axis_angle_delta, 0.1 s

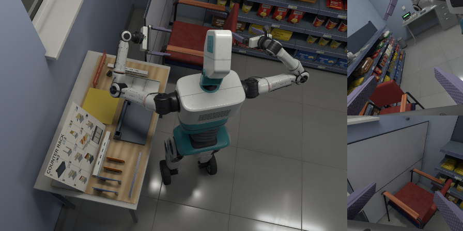R 373 -289 477, 85 21 -48, 18 -98 -11, 128. L 450 118 378, -9 -94 -33, -89 23 -41, 128. Base. Camera -647 449 1792, 41 -16 -90, -23 -97 7

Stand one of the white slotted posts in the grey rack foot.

right position: 0.0 0.1 0.0
left position: 0.0 0.1 0.0; rotation: -0.19 -0.31 0.93 0.2
base: -0.3 0.0 3.8
